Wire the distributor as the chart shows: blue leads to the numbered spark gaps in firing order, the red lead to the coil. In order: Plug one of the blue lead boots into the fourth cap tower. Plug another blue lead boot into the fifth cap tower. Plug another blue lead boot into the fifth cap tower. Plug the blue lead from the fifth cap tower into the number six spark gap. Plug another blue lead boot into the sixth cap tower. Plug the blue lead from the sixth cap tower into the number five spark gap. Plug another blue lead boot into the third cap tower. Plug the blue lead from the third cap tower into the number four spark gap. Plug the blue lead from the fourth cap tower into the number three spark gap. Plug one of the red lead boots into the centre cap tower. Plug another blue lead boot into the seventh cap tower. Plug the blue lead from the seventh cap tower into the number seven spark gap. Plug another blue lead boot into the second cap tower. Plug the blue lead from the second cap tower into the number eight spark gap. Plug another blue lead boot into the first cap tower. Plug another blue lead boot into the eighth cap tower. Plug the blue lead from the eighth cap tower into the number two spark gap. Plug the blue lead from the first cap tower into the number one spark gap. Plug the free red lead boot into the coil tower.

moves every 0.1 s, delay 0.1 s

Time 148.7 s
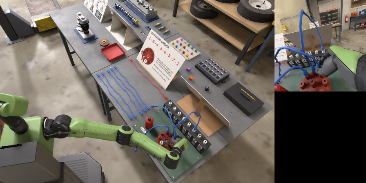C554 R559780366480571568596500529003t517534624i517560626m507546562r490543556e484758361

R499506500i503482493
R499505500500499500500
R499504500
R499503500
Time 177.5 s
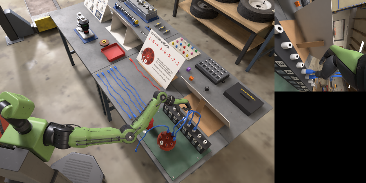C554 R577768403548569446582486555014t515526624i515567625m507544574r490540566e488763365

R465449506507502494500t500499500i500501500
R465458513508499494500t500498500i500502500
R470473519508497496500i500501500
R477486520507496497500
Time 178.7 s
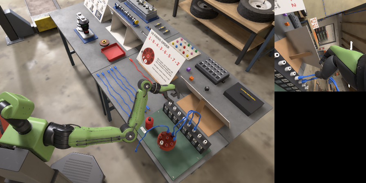C554 R556746417557572460577470556017t515525625i515569626m507544575r490540566e488760368

B500500557
B500500566
R499500501500500500500 B500500570
B500500567
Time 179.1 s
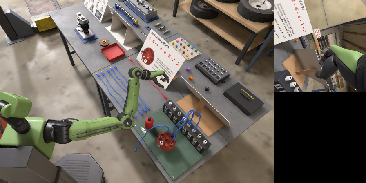C554 R542746447562572469568470567017t515525625i515569626m507544575r490540566e483760384

B500500559
B500500546
R501499499 B500500529
R501499498 B500500512
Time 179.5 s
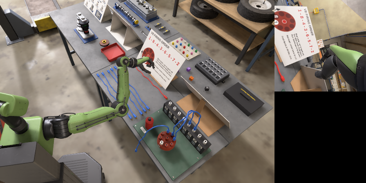C554 R523746474566572479556470577017t515525625i515569626m507544575r490540566e474760405

R502499498
hold
R500500500500500500500
hold
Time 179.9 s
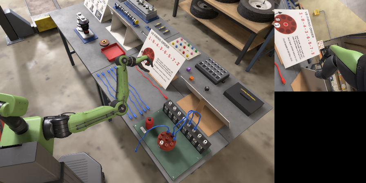C554 R522746476567572480556470577017t515525625i515569626m507544575r490540566e473760407

hold
R498501501
R488505508502498501500
R477512514503496502500
R474530509500499503500
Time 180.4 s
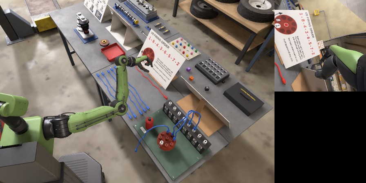C554 R521747477566572481555469577017t515525625i515569626m507544575r490540566e472761407

R479546497495504504500
R491556482490510504500
R502556471487513504500
R508555464486515503500
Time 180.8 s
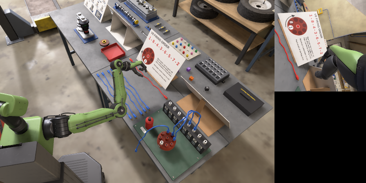C554 R512764476562574474560476576017t515525625i515569626m507544575r490540566e471768405

R510553461485516502500
R511551460485515500500
R511550459486514499500
R510549461488512499500
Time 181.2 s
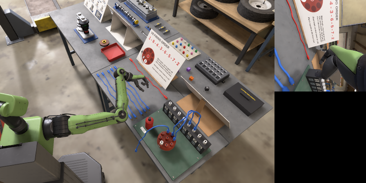C554 R516786459552567447576493565017t515525625i515569626m507544575r490540566e473772398

R510545465489510499500
R509539474493505499500
R507530484496502499500
R504518492499500499500
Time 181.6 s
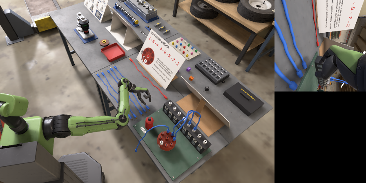C554 R520805444545556431584500554017t515525625i515569626m507544575r490540566e474777391

hold
hold
hold
hold
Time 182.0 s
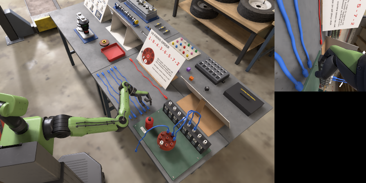C554 R521809442545555430584500554017t515525625i515569626m507544575r490540566e474778389

hold
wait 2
R500505501501500501500t500505499i500495499
R500510501502501501500t501518495i502482495m500499497r500500498
R500513501502501502500t501507499i501494499m500499499r500500499
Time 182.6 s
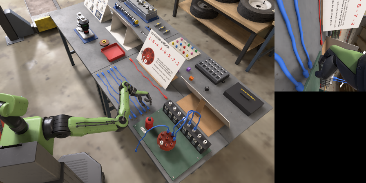C554 R521811442544557431584500554007t515531623i515562624m507544574r490540566e473779389

R499513501502501502500t502518494i503484494m500500498r500500498
R499511501503501501500t499492503i498508503m499500502r500500501
R500509501502501501500i498509503
R501507501502501501500
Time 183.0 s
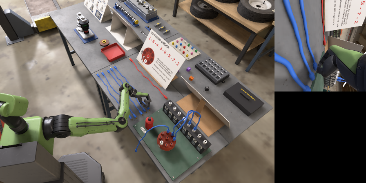C554 R521815443542560432585499553000t516536623i516558624m506543574r490540565e472780389

R502505502
R503504502501500501500
R503503502501500501500i500501500
R502503502502501501500
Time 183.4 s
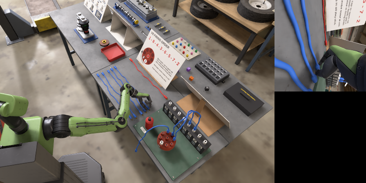C554 R522818443541561432585500552010t514528625i515564625m506543575r490540566e472781390

R502503502t501502499i500499500
R501503501i500499500
hold
hold
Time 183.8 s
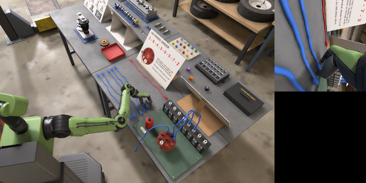C554 R522819444540563433586500551009t515530624i515563625m506543575r490540566e471782391

Rt500503500i500496500
Ri500495500
Rt500503501i501495500
Rt501500500i500498499
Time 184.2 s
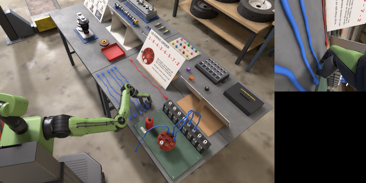C554 R522819444540563433586500551006t515531624i515561626m506543575r490540566e471782391

Rt502515495i503483494m500500498r500500499
Rt504531486i506470485m500500497r500500497
Rt504532485i506469484
Rt502523491i504477490m500500497r500500497
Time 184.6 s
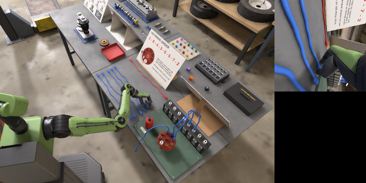C554 R522819444540563433586500551003t515533624i516559625m506544573r490541564e471782391

Rt501517494i503482493m500500497r500500497
Rt502519493i503480491m500500497
Rt503523491i503476489m500500497r500500497
Rt502517494i503482493m500500497
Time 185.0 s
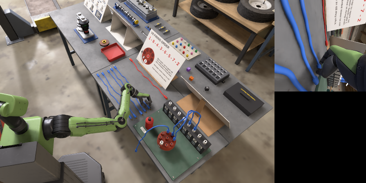C554 R522819444540563433586500551003t515533624i516559625m506544569r490541560e471782391

Rt503522492i504478491m500500497r500501497
Rt503526489i504474488m500500497
R500492500499500500500t502518494i503482493m500500497r500501498
R500479501498500499500t502517494m500500497r500501498
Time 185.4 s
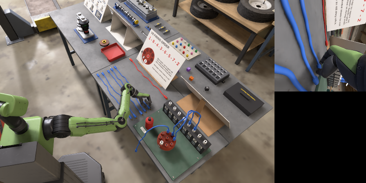C554 R522819444540563433586500551003t515533624i516559625m506544566r490541557e471782391

R503463503497501499500m500501498r500501499
R506450504497502501500r500501499
R510443504497503502500
R511440503498503504500
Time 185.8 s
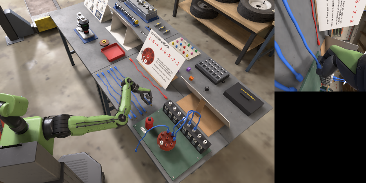C554 R525799445538560429587503549004t515533624i516559625m506545563r490543555e473774395

R512439501499502505500t503522492i504478491
R512439498500501506500t503526489i505474488
R512439496502499507500t504529487i506471485
R512438493503498508500t504533484i506467482
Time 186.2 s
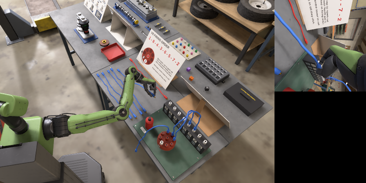C554 R529777445532562429587509548003t515533624i516559625m506545563r490543555e475766400

R511440492505496509500t505536482i507464479
R509444492507493509500t505537480i508463477
R507451494509492509500t506537480
R504462496509492509500
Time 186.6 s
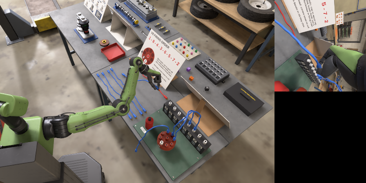C554 R533751442528574439581517557002t515534623i516559625m506545563r490543555e476751404

R502476499507493507500
R500490500
hold
Rt504530486i506468483m500500499r500501500
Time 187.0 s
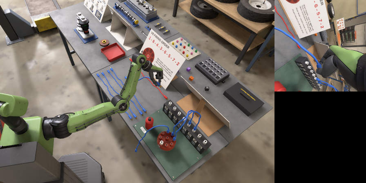C554 R534745442526579445576518562002t515534623i516559625m506545563r490543555e476748405

Rt503523490i504475488m500501498r500501499
Rt502516495i503482493
hold
R499500500m500500501r500500501
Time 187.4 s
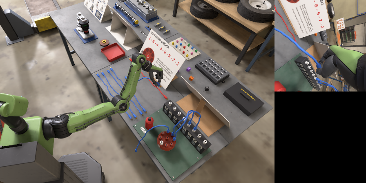C554 R534745442527579445576518562004t515533624i517559625m506546561r490544555e476748405

hold
Rt503518494
hold
hold
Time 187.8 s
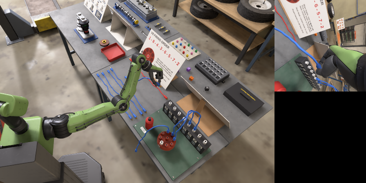C554 R534745442527579445576518562004t516533624i517559625m506546562r490544556e476748405

hold
B502500500
B511500500
B525500500
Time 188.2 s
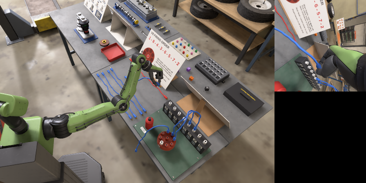C554 R533745443526579445576518562004t516533624i517559625m506546562r490544556e476748406

B540500500
B551500500
B558500500
R499500501 B559500500
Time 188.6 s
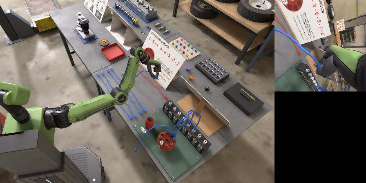C554 R531745460526579445576518562004t516533624i517559625m506546562r490544556e473748420

B553500500
B543500499
B530500499
B515500500
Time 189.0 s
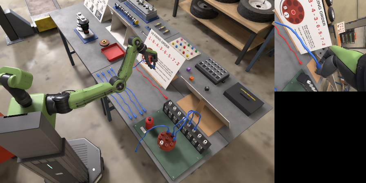C554 R527746481527579445576518562004t516533624i517559625m506546562r490544556e470748442

hold
hold
hold
hold
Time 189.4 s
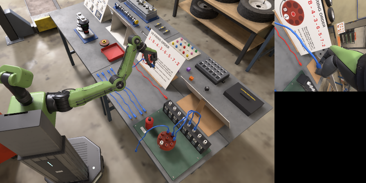C554 R527745482526579445576518562004t516533624i517559625m506546562r490544556e469748445

hold
hold
hold
hold
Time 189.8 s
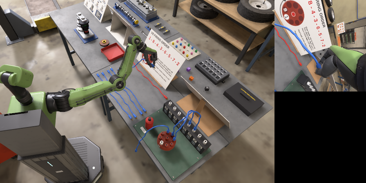C554 R527745482526579445576518562004t516533624i517559625m506546562r490544556e469748445

hold
hold
hold
hold
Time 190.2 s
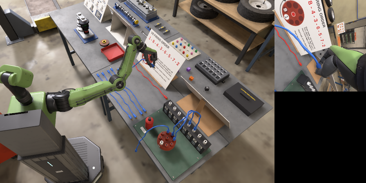C554 R527745482527579445576518562004t516533624i517559625m506546562r490544556e469748445

hold
R500498499501500501500
R504492494503498506500
R510485485507497511500
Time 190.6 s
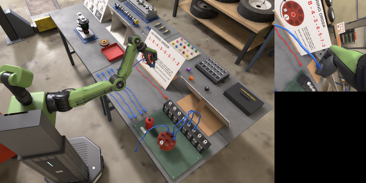C554 R527745482526580446576518563004t516533624i517559625m506546562r490544556e469748445

R518480469511499514500
R524481454514503514500
R526484443516506512500i502483493
R525489439517507510500t502522491i503479491
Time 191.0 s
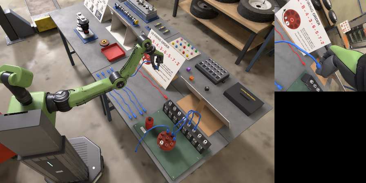C554 R534738468509591460572522566004t516533624i516559625m506546562r490544556e471738442

R522492438517507509500t502521492i503480492
R519496437517507507500t502522491i504479491
R516499437518507505500t502520492i504481492
R514503436519508503500t501518493
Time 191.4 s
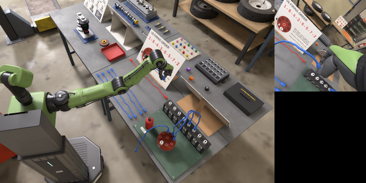C554 R543736440493599488577513562004t517534623i517559625m506546562r490544556e477733424

R512505435519508501500t501517494i501482493
R509508436519508499500t501516494
R506512436519510497500
R503515437519512496500
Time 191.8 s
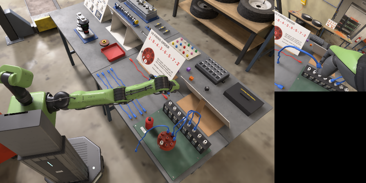C554 R547739418493599513583498555004t516534623i516560625m506546562r490544556e479736413

R499518437520515497500
R494522439520518498500t502519493i504480492m500499500
R490525444520520500500t503523491i505476489
R487527450521522503500t503527488i505472486
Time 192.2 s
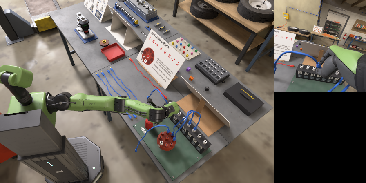C554 R547747393504591542593481532003t516534623i517560625m506545562r490544556e479746404

R486530458520523507500t504531486i506469484
R487532464520522510500t504534483i507466481
R491532473520520512500t505537480i508463478
R496531481520518512500t504534483i507466481
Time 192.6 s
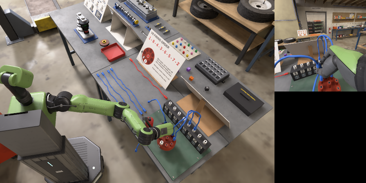C554 R541760376513573567599490492002t516534623i516559625m506545562r490544556e477759399

R500535494514509509500t504532484i507467482
R502539504507499504500t503525489i505473487m500501499r500500499
R502537509502494501500t502518493i504480492
R501531507500495500500t502516494i503482493
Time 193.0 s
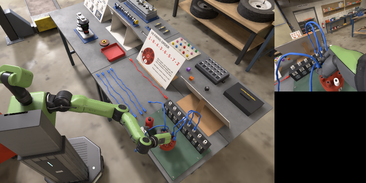C554 R542774376511564576599500485003t516534623i516559625m506545562r490544555e476764399

R500517504500497500500t502520492i502478490m500500501
Rt502516494i500482492r500500501
hold
Rt506516495i496482492
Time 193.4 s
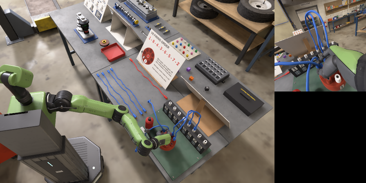C554 R542780377508564576599500489003t513534623i520559625m506546562r490544555e475767400

Ri501482493
hold
hold
Ri503484494
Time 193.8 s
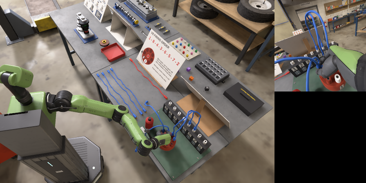C554 R542780377508564576599500489004t516533624i516559625m506546562r490544556e475767400

hold
hold
hold
hold
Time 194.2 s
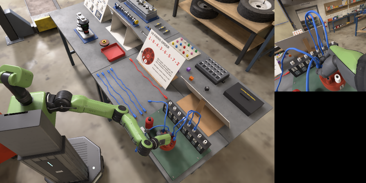C554 R542780377508564576599500489004t517533624i516559625m506546562r490544556e475767400

hold
hold
hold
hold
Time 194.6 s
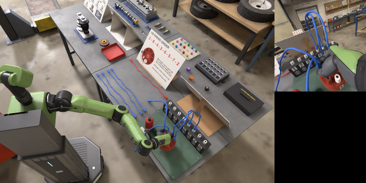C554 R542780377508564576599500489004t517533624i516559625m506546562r490544556e475767400

hold
Rt500518494i502483494
hold
hold
